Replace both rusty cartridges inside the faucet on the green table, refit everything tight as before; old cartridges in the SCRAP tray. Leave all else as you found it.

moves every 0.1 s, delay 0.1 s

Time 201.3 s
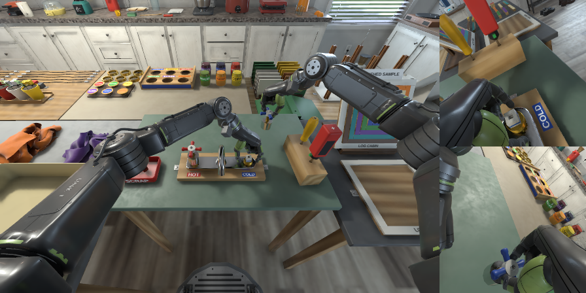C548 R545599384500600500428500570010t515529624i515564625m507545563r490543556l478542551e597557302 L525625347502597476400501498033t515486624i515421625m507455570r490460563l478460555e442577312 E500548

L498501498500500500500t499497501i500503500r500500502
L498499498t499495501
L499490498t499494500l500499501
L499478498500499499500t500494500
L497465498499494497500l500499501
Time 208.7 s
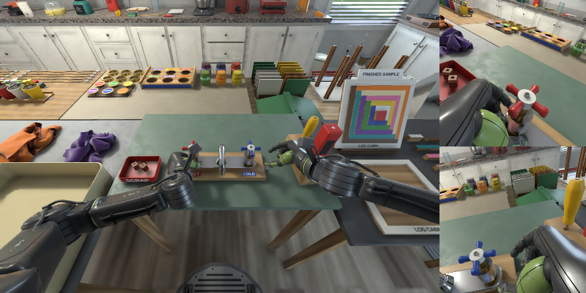C548 R539612341435569532543499590026t515518624i515575625m507544574r490540566l479539559e625573264 L475622346542567561582500443027t515482625i515424625m507456574r490460566l479461559e404605283 E500548

R479518515500488501500 Li500502500
R476511514500487500500
R477506510500488500500 L500499499
R485501505500492500500 Li500502500
hold
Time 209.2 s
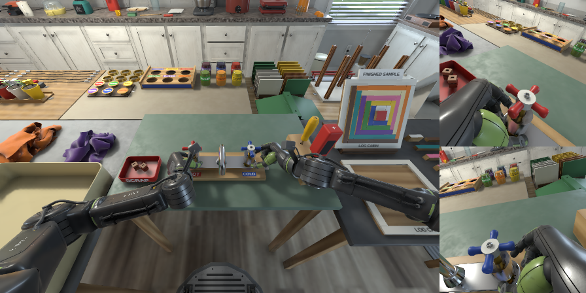C548 R528622347428567519526501597026t515518624i515575625m507544574r490540566l479539559e619579272 L475622345542567561582500443026t515482625i515425625m507456574r490460566l479461559e404605283 E500548

hold
hold
R500499499501501500500t500505501i500495501 Lt500494500
R499499500502502500500t500502500i500499500 L499499499501501499500i500501500
R499498499501503500500t500512498i501489498m500500498r500500498l500500499 L499499499501502499500t500494500
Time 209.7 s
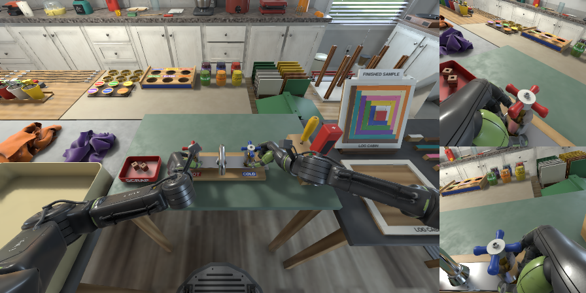C548 R527622348428567517524501597025t515519624i515574625m507544574r490540566l479539559e619579272 L475622345542567561582500443026t515481625i515424626m507456574r490460566l479461559e404605283 E500548

R499498499500505500500t502522494i503479494m500500497r500500497l500500497 L499499499500505500500t500495500
R498500497500514499500t502519496i502483496e492513503 L497499501500515500500t500494499i501507499
R497500496500525499500m500500497r500500497 L496499503500525499500t501485496i502518497m500500498r500500498l500500498
R496499495501530500500t503520495i502482495m500500497r500500497l501501498 L495499503500529499500t502476492i504529492m500500497r500500497l501500497
R495499495501531500500t503524494i503479494m500500497l501501498e468533516 L495499504500531500500t502470489i504532490m500500497e463465487
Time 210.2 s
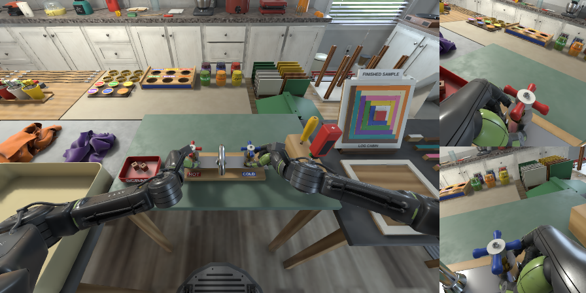C548 R527622348434567533545500590020t514521624i516570625m507544571r490540563l479539557e615586274 L475622346555567550568500426020t516476625i515425625m507456574r490460565l479461559e394599279 E500548

R495499496500531500500t503527493i503476493m500500497r500500497l501501498e461531521 L497498504500531500500m500500497r500500497l501499497e470463491
R495498497500528500500t504529491i504473491m500500497l500500498e458529519 L497498504500528499500t502469489i504532490m500500497r500500497e478468495
R496498498501518499500t504530490i503472490m500500497r500501497l500500498e472518513 L498498502500517499500m500500497l500500498
Rm500500497l500500498e488506506 Lm500500497r500500497l500500498
Rt505529491m500500497l500501498
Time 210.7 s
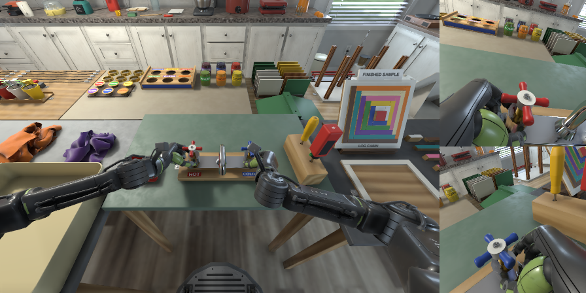C548 R527622346458567561582500557019t514523624i516571625m507544566r491540559l479540553e598601282 L475622346572566518524500403019t515475625i514427625m507456569r490460561l479460555e381583275 E500548

R500499500m500501498r499501498 L499498499t502475492i504524493m500500497r500499497l500499498
Rt504522494i504478494r499501499 Lt501484496i503515497r500500498
R500499501500499500500t501508499i501493499m500500501r500500501 Lt500495499i501505499m500500501r500500501l501500500
R500499501500498500500t500499500i500501500l500499501 L499498499500499500500t500501500i500499500l500501501
R500499501500496500500t500497500i500503500 L500498499500498500500t500503500i499497500
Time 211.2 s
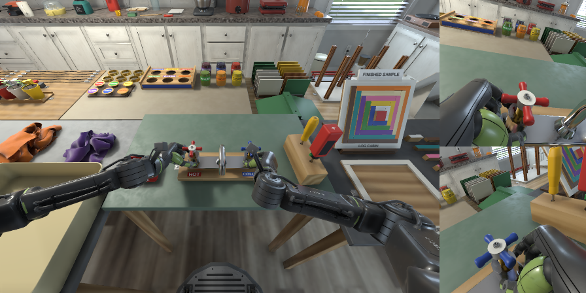C548 R527622347458567561582500557020t514522624i514571625m507545563r490541557l479541552e598601282 L475622346573566518524500403020t515476625i515426625m507456565r491460558l479460552e380583275 E500548

R499500501500493500500i500503500 L500498500500495500500t500504500i499496500
R497500499500485500500i500502500 L501499503500490500500i500497500
R495500496500477500500 L501500506500487500500i500501500
R500499492500475500500 L496499505500485500500
R504499488500477501500 L489499503501486501500
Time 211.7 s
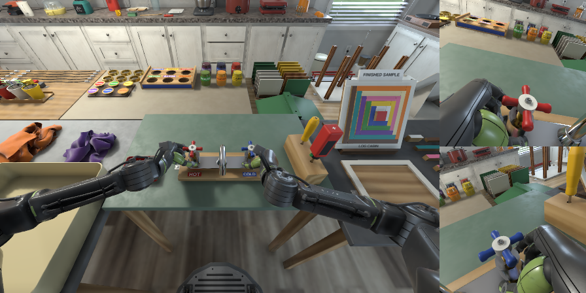C548 R525622346446567551568499574027t514519624i514579625m507544564r490541558l478540553e606596278 L475622348570566527537500407031t514485625i514422625m507456567r491460560l478461553e383587276 E500548

R501499484499485501500i501492500e521481487 L486499506501491501500t502493499
R497499481i501489499 L484499509500496500500t501489499
R501499482i502485499 L478499505t501484499
R509500488i503483499 L477499495t502478499
R517500513i503484499 L496500476t503476498e494498490
